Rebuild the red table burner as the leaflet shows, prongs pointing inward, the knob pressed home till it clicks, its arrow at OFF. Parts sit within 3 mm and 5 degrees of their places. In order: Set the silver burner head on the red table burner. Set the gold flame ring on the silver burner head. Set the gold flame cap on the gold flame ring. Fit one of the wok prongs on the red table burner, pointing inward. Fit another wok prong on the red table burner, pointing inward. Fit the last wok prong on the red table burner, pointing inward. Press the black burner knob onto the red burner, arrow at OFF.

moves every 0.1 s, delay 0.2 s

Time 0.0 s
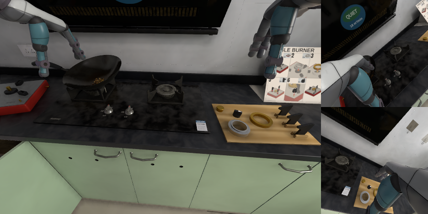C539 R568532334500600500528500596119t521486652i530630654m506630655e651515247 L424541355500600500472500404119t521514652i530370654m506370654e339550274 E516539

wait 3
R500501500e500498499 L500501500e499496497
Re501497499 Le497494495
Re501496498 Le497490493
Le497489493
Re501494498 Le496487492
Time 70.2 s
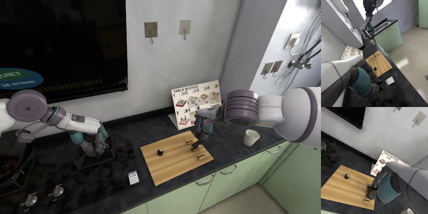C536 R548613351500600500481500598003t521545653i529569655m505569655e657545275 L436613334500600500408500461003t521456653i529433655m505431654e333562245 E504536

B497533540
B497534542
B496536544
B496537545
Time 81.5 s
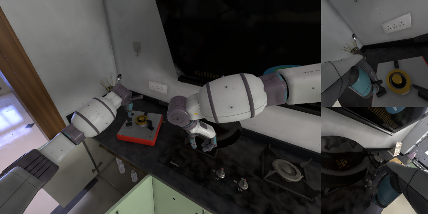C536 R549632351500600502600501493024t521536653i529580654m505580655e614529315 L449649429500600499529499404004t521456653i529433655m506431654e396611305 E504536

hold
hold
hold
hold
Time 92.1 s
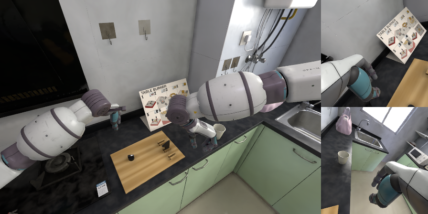C536 R548632351500600500600500493024t521536653i529580654m505580655e613529315 L440632385499600499514500401028t521466653i530418655m506418654e364606280 E504536

hold
hold
hold
hold
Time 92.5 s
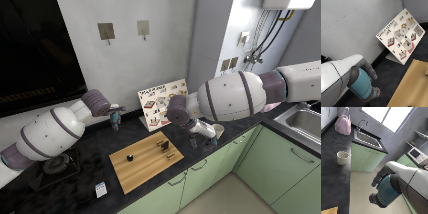C536 R549632351500600501600500493024t521536653i529580654m505580655e614529316 L441632386500600500514500401028t521466653i530418655m506418654e366606280 E504536

hold
hold
R492505506500505500500
R484512515500511500500
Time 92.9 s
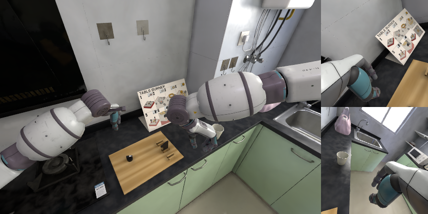C536 R549632351500600500600500493024t521536653i529580654m505580655e613529315 L441632386500600500514500401028t521466653i530418655m506418654e365606280 E504536

R473516526500518500500
R465516535500524500500
R456517539500528500500e446526524
R451518537500529500500e436517523
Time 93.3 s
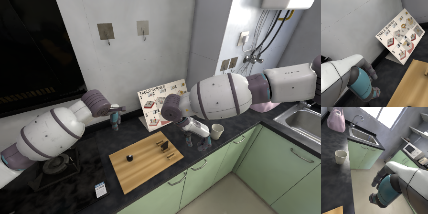C536 R540636359500600500597500474024t521536653i529580654m505580655e600536323 L441632386500600500514500401028t521466653i530418655m506418654e365606280 E504536

R447518534501528500500e433516519
R446518530501526500500e437524513
R452525522501524501500e446534508
R461530517501521501500
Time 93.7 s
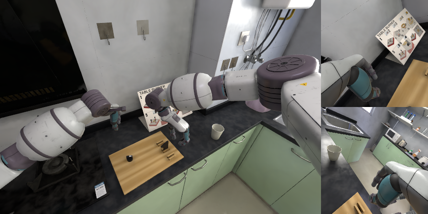C536 R517645375501600499575499433024t521536653i529580654m505580655e573546331 L441632386500600500514500401028t521466653i530418655m506418654e365606280 E504536

R477529511502516501500
R490525505502510501500
R499514501501505501500
hold
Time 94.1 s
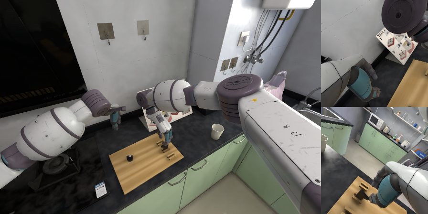C536 R506655380501600499557499418024t521536653i529580654m505580655e559558331 L441632386500600500514500401028t521466653i530418655m506418654e365606280 E504536

R501500500501500500500
hold
Rt501501500i500499500m500499500
R505503504
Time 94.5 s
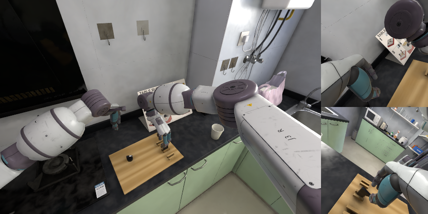C536 R506658380500600500555500416024t521536653i529580654m505580655e559559332 L441632386500600500514500401028t521466653i530418655m506418654e365607280 E504536

R511507507
R513514508
R510518507
R505519504
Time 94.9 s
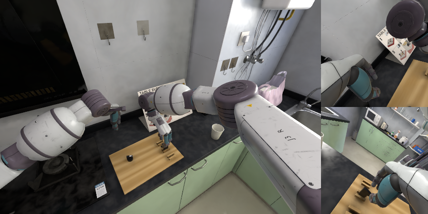C536 R509661383500600500555500416022t522537653i529579654m505579655e559561331 L441632386500600500514500401028t521466653i530418655m506418654e365607280 E504536

R501516502t500502500i500499500m500498500
R500512500t500505500i500496500m500495500
R500509499t500505500m500494500
Rt500505500i500495500m500494500
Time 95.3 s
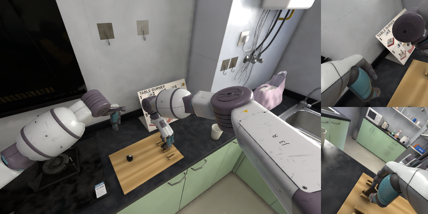C536 R511668384500600500555500417018t522539653i529578654m505577655e557566330 L441632386500600500514500401028t521466653i530418655m506418654e365606280 E504536

Rt500505500i500495500m500494500
Rt500505500i500495500m500494500
Rt500505500i500495500m500494500
Rt499500500i500497500m501500499
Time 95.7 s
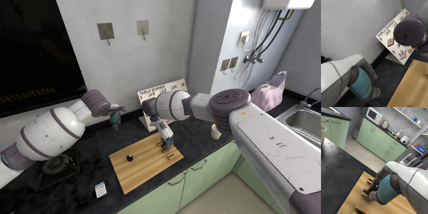C536 R511669384500600500555500417007t522544654i529572655m505571655e557566330 L441632386500600500514500401028t521466653i530418655m506418654e365606280 E504536

Rt500505498i500498499m501498498
Rt501510497i500496498m501496498
Rt501514495i500494497m500495498
Rt501512496
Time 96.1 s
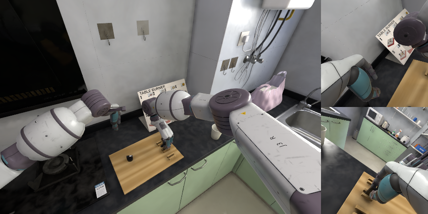C536 R511669384500600500555500417005t522545654i529570655m506570655e557566330 L441632386500600500514500401028t521466653i530418655m506418654e365607280 E504536

Rt501512496i500493498m500495498
R500500501
R501500501
hold
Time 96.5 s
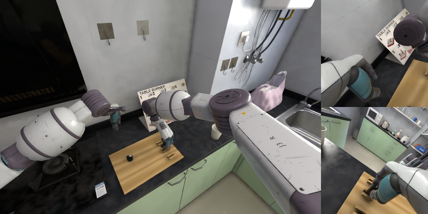C536 R511669383500600500555500417003t522546653i530570654m506569655e557566330 L441632386500600500514500401028t521466653i530418655m506418654e365606280 E504536

hold
hold
R500490500 L503508494
R501479500 L507517488
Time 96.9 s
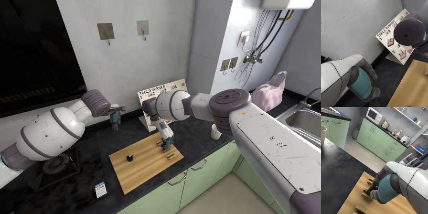C536 R511669384500600500555500417003t522546653i530570655m506569655e557566330 L441632386500600500514500401028t521466653i530418655m506418654e365606280 E504536

R506464499500499500500 L511527480500501500500
R513455497500497500500 L514533474
R525450496500496500500 L516541469500501500500
R535451494500495500500e541461497 L517544469
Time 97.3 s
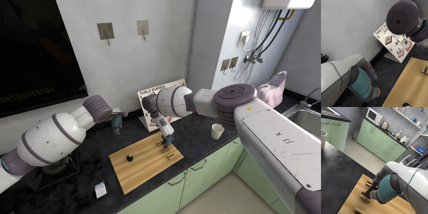C536 R512658383500600500556500417003t522546653i530570655m506569655e564557331 L444640380500600500513500401028t521466653i530418655m506418654e365611274 E504536

R542453494499495500500e544462494 L514545474
R544454494499495500500e543464491 L511541482500501500500
R544455494499496500500e542465489 L505533490
R543455494499495500500e534455487 L502523496
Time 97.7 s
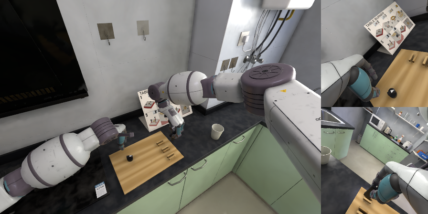C536 R527638381500600501562501421003t522546653i530570655m506569655e582541329 L450658369500600500513500401028t521466653i530418655m506418654e365618267 E504536

R541458494499495499500e529457486 L500512499
R536461495499496499500e526466485 L500504500
R528472495498496500500e521480488
R519480498499496500500
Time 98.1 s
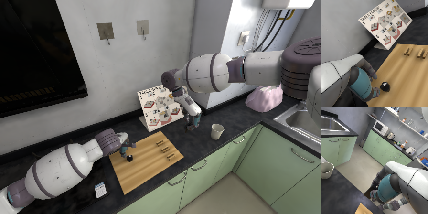C536 R546618378500600501568501426003t522546653i530570655m506569655e596525323 L451666367500600500512500401028t521466653i530418655m506418654e366620265 E504536

R510490499
R503496500
hold
hold
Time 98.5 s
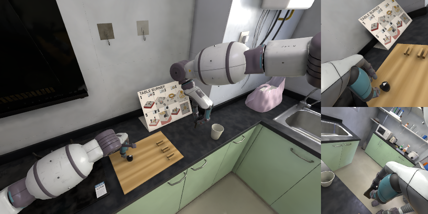C536 R551613378500600501570501429003t522546653i530570655m506569655e600521321 L451667367500600500512500401028t521466653i530418655m506418654e366620265 E504536

L509505501t500499500i500502500m500501500
L517511502
L516518502
L509520502t500498500i500502500e507508501
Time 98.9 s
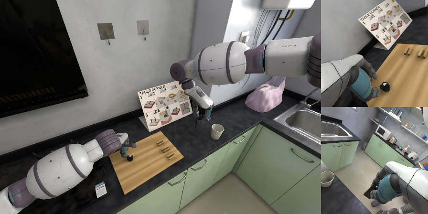C536 R551613378500600501570500429003t522546653i530570655m506569655e600521321 L454668367500600500512500401027t521466653i530419655m506418654e369622266 E504536

L503519501t500495500i500505500m500504501
L500513500t500495500i500506500
L500507499t500495500i500506500m500505500
Lt500495500i500506500m500506500
